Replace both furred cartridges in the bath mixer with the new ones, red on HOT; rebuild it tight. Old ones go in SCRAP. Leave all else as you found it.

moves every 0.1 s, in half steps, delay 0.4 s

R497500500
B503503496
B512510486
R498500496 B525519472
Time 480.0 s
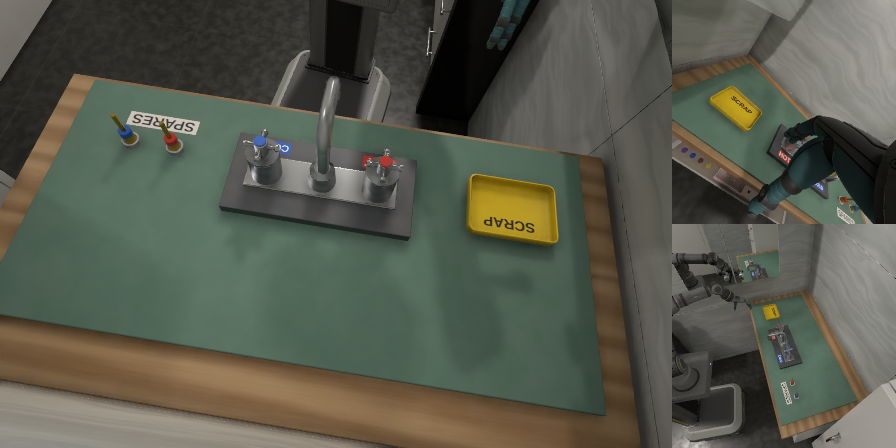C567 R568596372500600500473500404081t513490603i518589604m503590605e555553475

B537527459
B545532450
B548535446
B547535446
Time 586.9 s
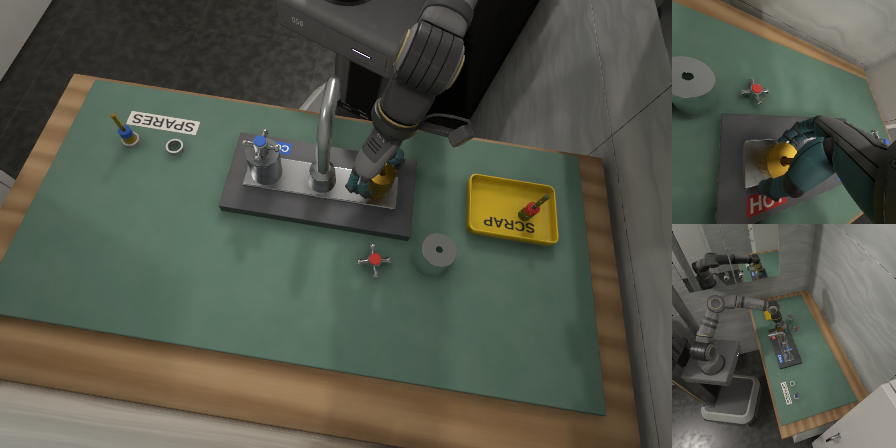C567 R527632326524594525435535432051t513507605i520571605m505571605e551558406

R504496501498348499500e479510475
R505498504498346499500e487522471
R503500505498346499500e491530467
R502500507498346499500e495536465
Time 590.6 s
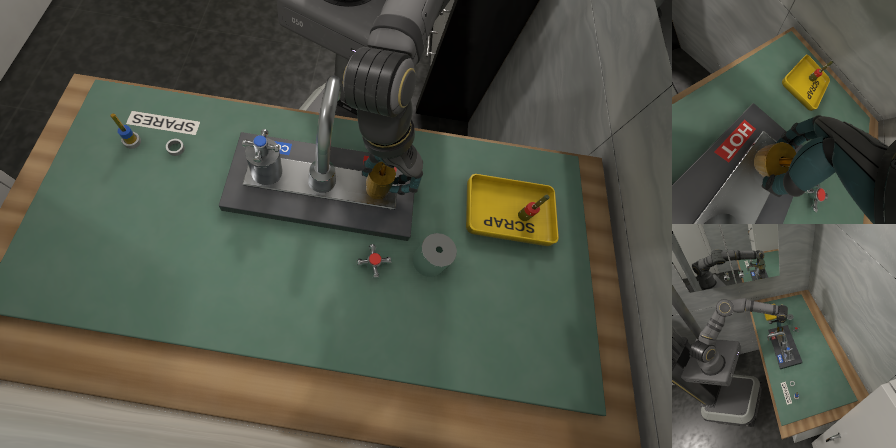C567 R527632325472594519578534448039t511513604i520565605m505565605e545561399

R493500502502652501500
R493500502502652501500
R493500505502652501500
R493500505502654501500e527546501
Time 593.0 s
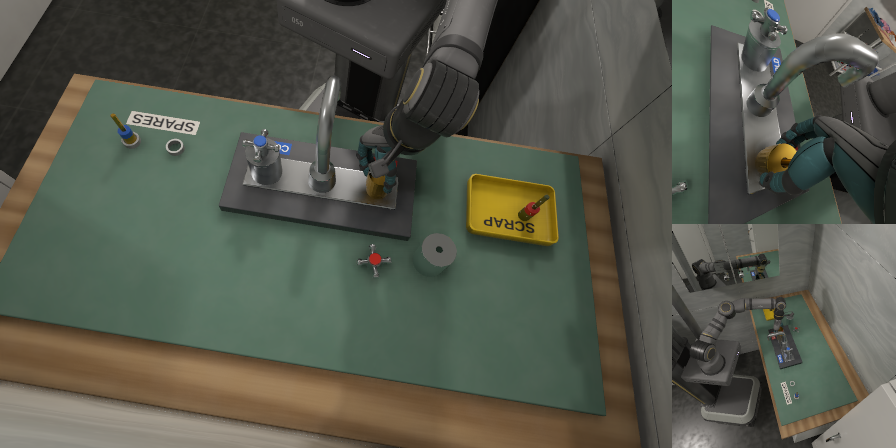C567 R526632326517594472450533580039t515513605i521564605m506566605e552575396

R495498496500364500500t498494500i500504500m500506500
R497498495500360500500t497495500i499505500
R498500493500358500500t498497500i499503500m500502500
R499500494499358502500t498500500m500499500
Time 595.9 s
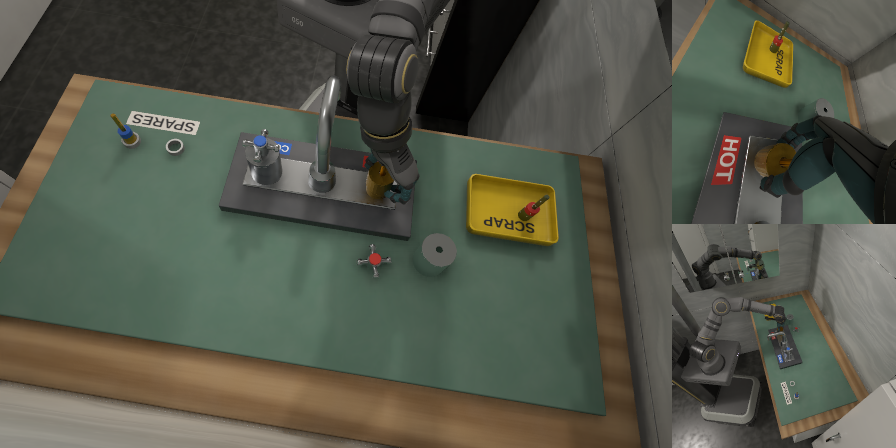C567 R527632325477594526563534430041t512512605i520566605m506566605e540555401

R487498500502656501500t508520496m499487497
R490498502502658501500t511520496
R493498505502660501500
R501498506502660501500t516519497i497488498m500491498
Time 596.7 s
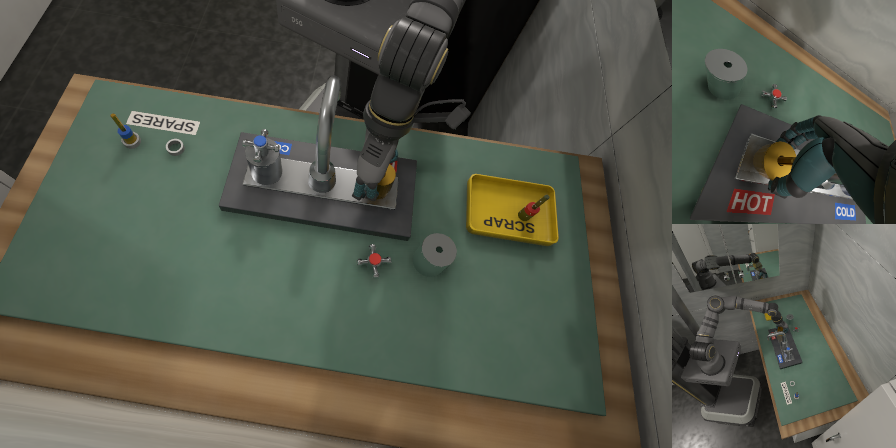C567 R525632326527594522431535437034t504516603i521564605m505562605e558566406

R504502495504550498500
Rt517518498m500488497
Rt520517498i497488498
hold
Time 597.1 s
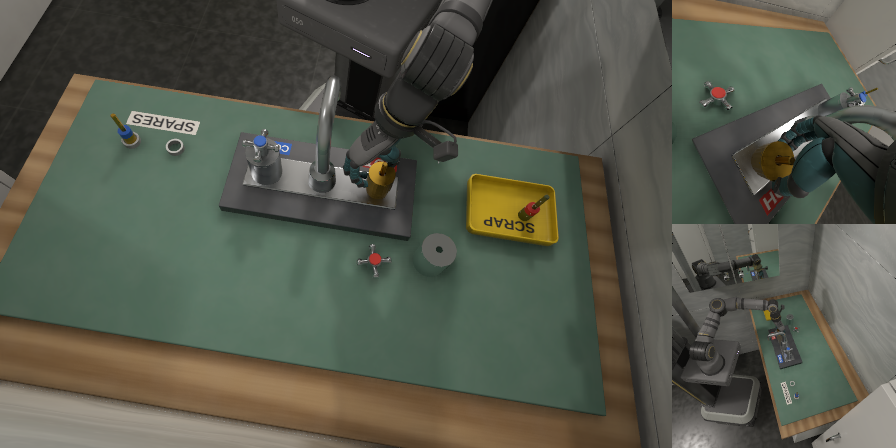C567 R526632327534594499406534499030t497519602i521563605m505562604e560574404

Rt522517498i496487497m499487496
Rt511508500i498494499m499493498
R503502493503500497500t499500500i501500500m499500500
Rt500499500i500501500m500501500
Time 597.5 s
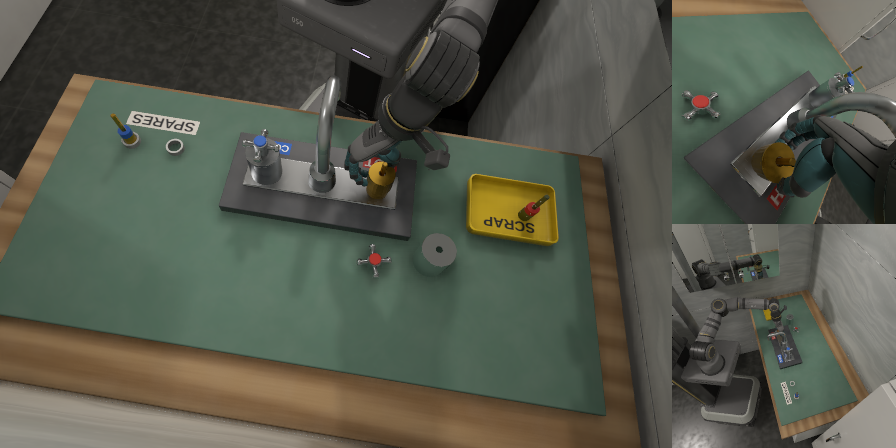C567 R526632327533594496406533507029t496521601i522562605m506562605e560574403

Rt501498500i500502500m501502500
R501490498t503497501i500502500m501502500
R501468498501500498500t503497501i500502500m501502500
R500436500t510489503i499508500m500508500
R498406499t516482502i499514499m500514499
R503404493500488503500t514485502i498511500m499514500
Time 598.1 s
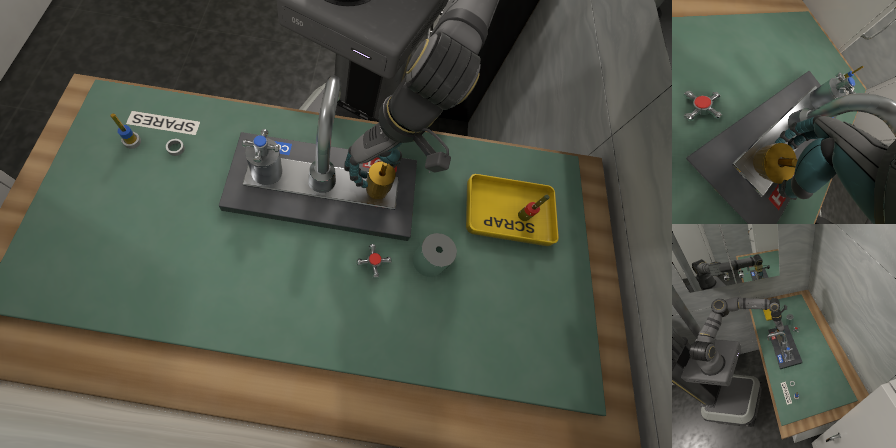C567 R526632326534594497406534508034t493519601i523565605m506565605e559574403

R515422479501468506500t509492501i498505500m499506500
R530460457500440513500m500499500
R546498434496410520500t502500500m500497500
R558528419490386525500
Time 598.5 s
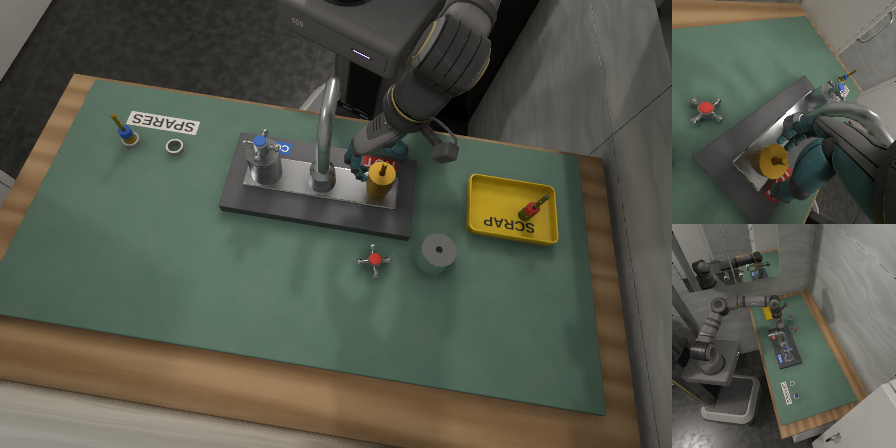C567 R527622326534594497406534508058t505505604i522576605m506577605e557570403

R566544412486372527500t501500500
R570550410480366525500
R570550410475366521500
R563546420475378515500
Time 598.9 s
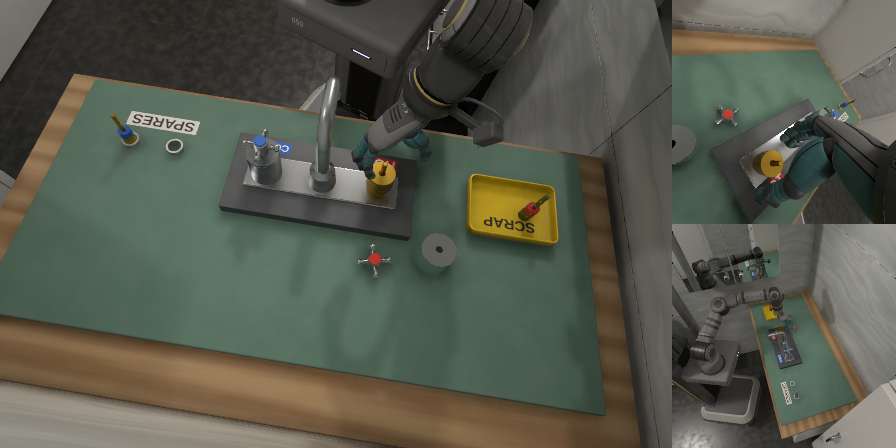C567 R531616318526596507407527474065t512501604i520578605m506578605e556570402

R550538435476400511500
R534526455482430506500
R517514475487460503500
hold
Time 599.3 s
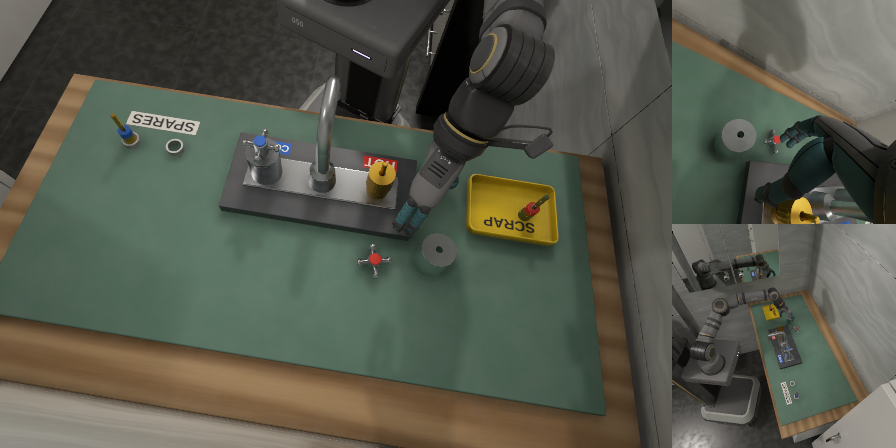C567 R542624304506599509448511415065t512501604i520578605m505578605e556571402

hold
hold
hold
R500516500
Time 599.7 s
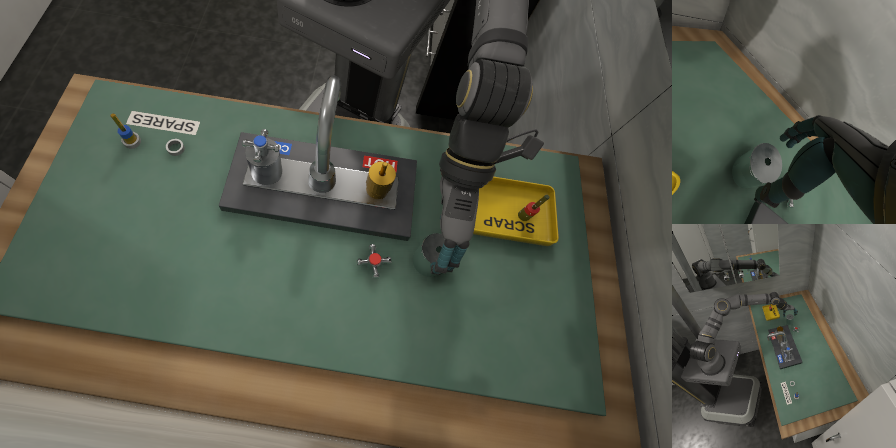C567 R548628296500600501484501401065t512501604i520578605m505578605e554570400

R500532500
R498544499
R498546499
R498538499
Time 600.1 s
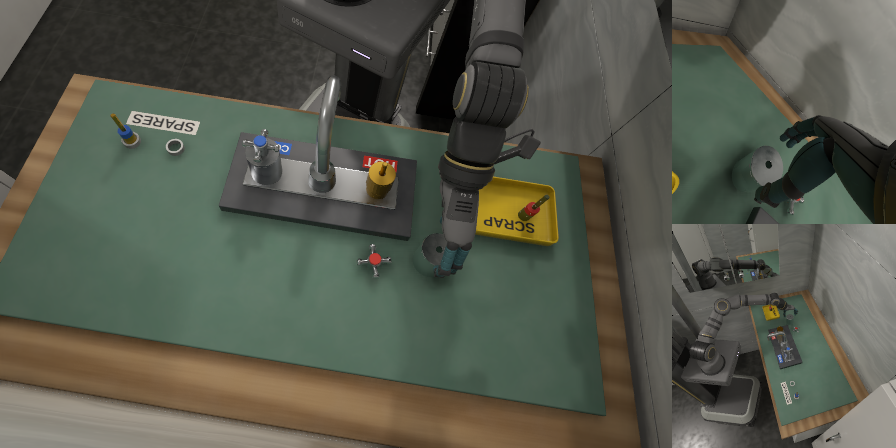C567 R548628296500600500485500401065t512501604i520578605m505578605e554570400

R499528502
R499516502
hold
hold
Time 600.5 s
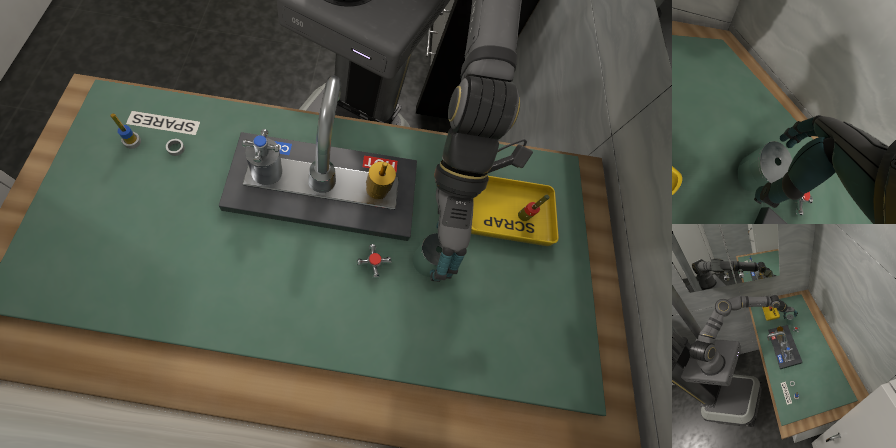C567 R548635296500600500485500401065t512501604i520578605m505578605e554572399

hold
R497498500t501504500i500498500m500497500
Rt501509500i500492500m500491500
Rt500513500i500489500m500488500
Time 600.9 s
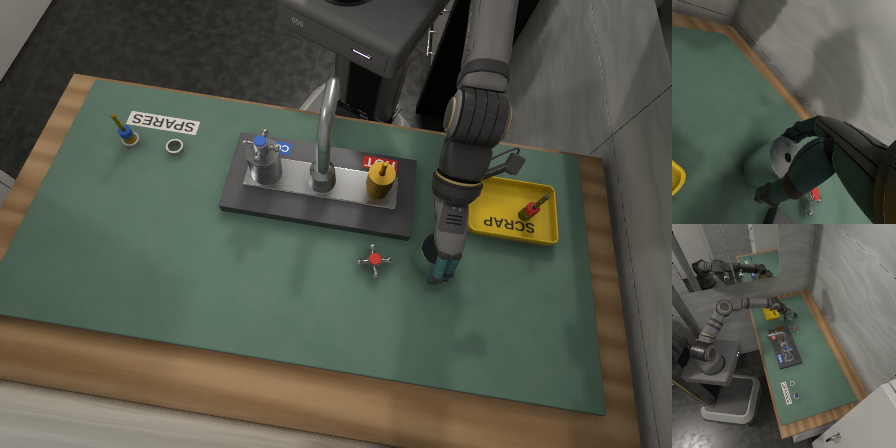C567 R548638296500600500485500401065t512501604i520578605m505578605e555573399

Rt500512500i500489500m500488500
Rt500502500i500496500m500496500
Rt500505500i500501500m500499500
Rt501511499i499499500m500497499
R497496500t501515499i499497500m500495499
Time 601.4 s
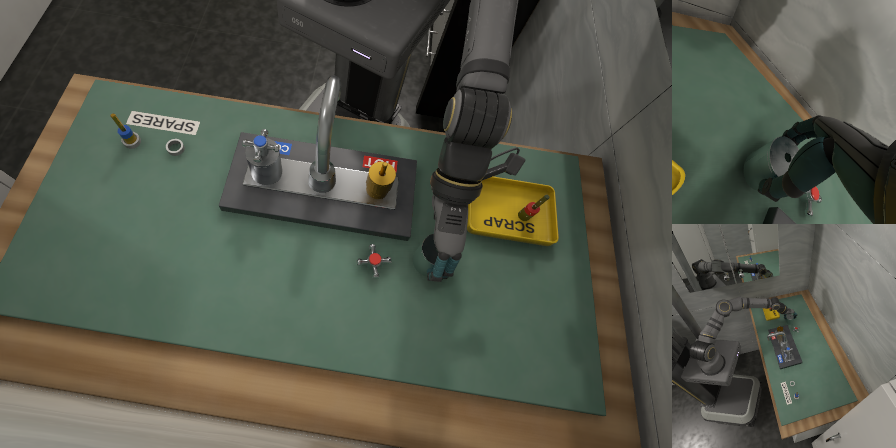C567 R548638296500600500485500401048t513509604i520569606m505569605e555573399

R496488502
R493474505t500514498i500493499m500491498
R484444520500504500500
R471412538500508500500
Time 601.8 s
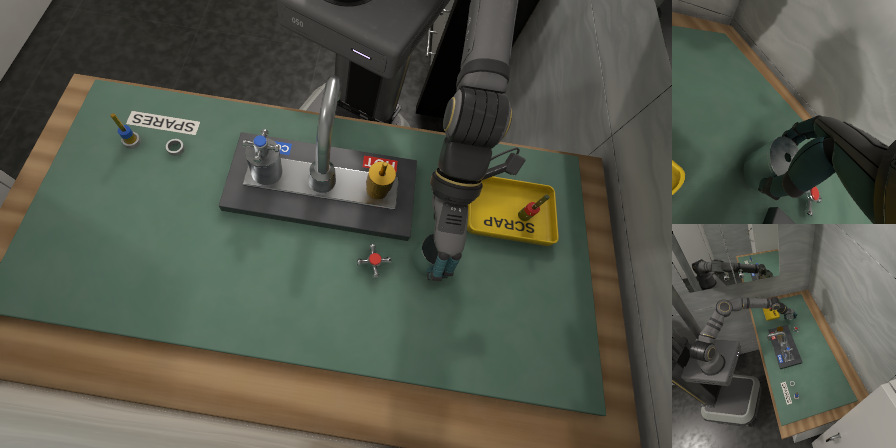C567 R548638296500600500485500401047t513510604i520570606m505570606e555573399

R453384567500512500500
R434372591501516498500
R419380612501518498500
R413404620503520500500
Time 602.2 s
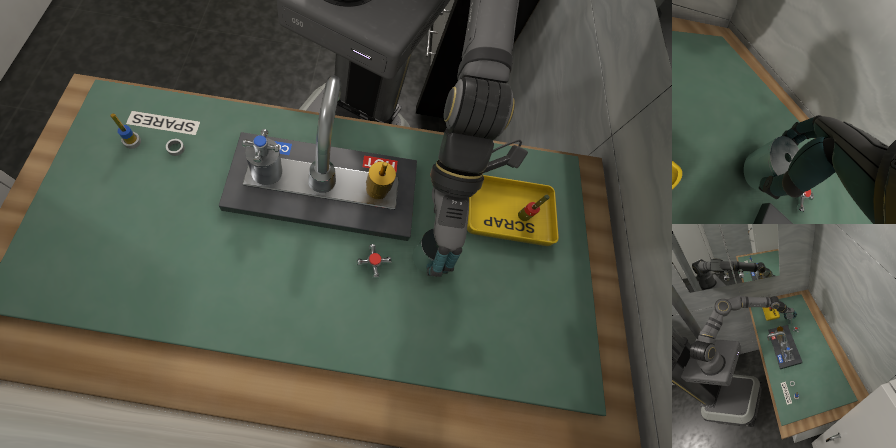C567 R546630298500600500483500401046t513510604i520569605m506569605e555568402

R422444609503518500500
R438480586503514500500
R460500552502510501500
R479504526
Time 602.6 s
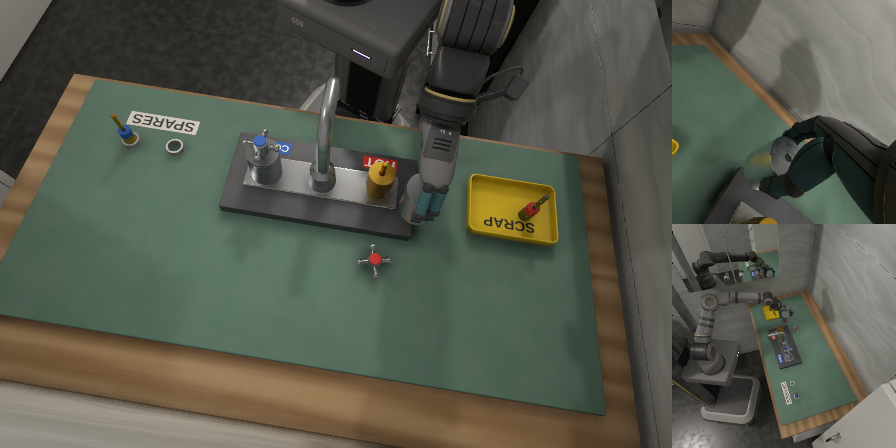C567 R535611314500600499474499403046t513510604i520569605m506569605e555553417

R490502510
hold
hold
hold
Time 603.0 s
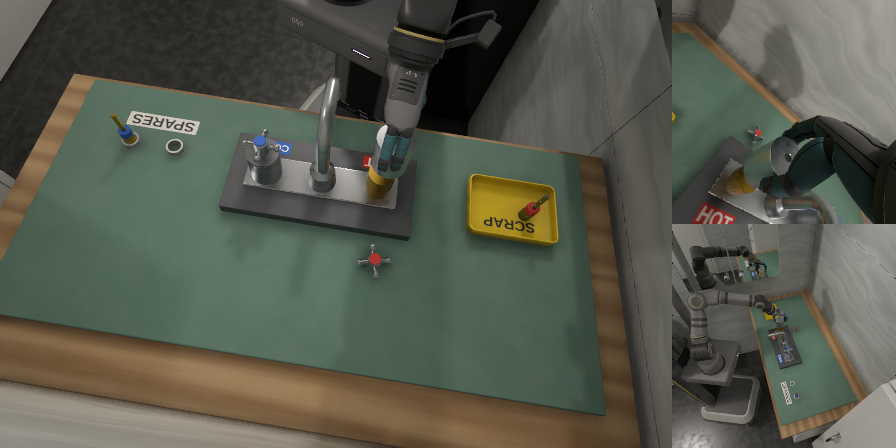C567 R527609325500600500468500405046t513510604i520569605m506569605e554548425

R498500499
R498506499
R498526499
R498546499
R499566502
R499574502
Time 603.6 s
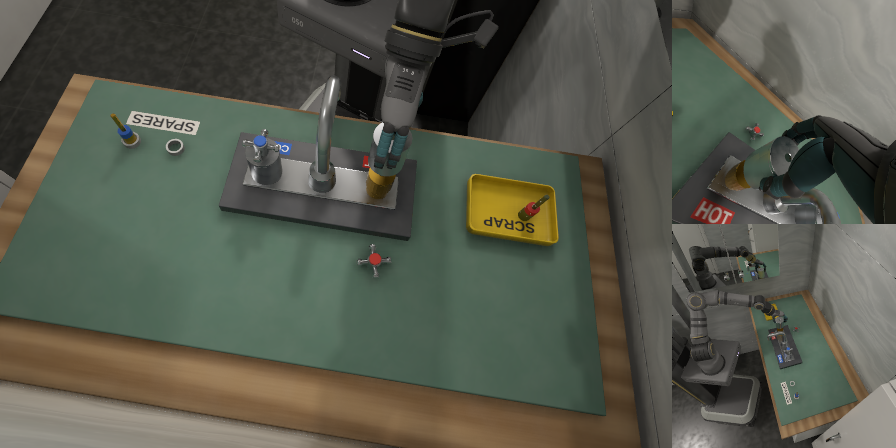C567 R527609326500600500467500405046t513510604i520569605m506569605e554548425

R497568500
R497556500
R497546500
R499542502
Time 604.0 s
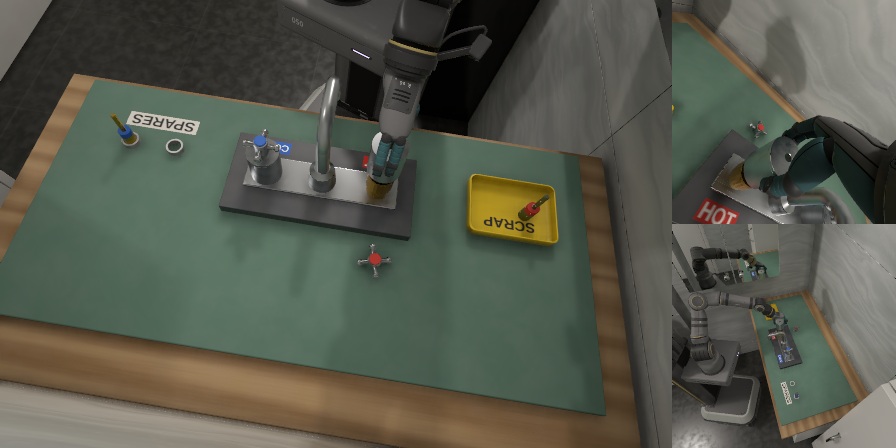C567 R527617326500600500467500405046t513510604i520569605m506569605e555549423

R497536500
R499530502
R497518500
hold
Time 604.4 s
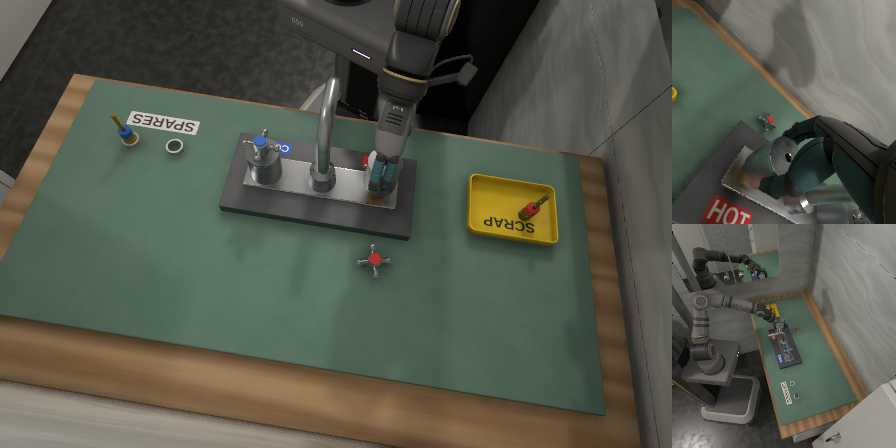C567 R527626326500600500467500405046t513510604i520569605m506569605e554551421

hold
R500500500
Rt502515499i499494500
hold
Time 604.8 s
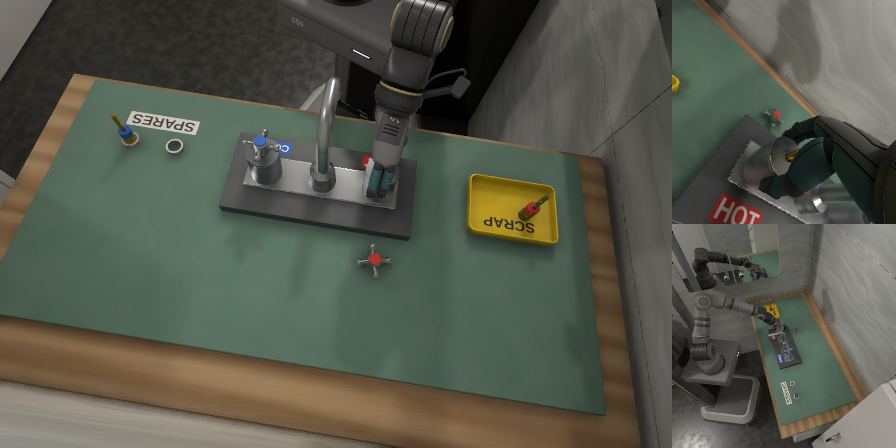C567 R527631326500600500467500405046t513510604i520568605m506569605e554551419

Rt501507500i499497500m500496500
R497500500500498500500t499500500i500499500m500499500
Rt499499500i500501500m500501500
Rt499499500i500502500m500502500
R497492500t500498500i500502500m500503500
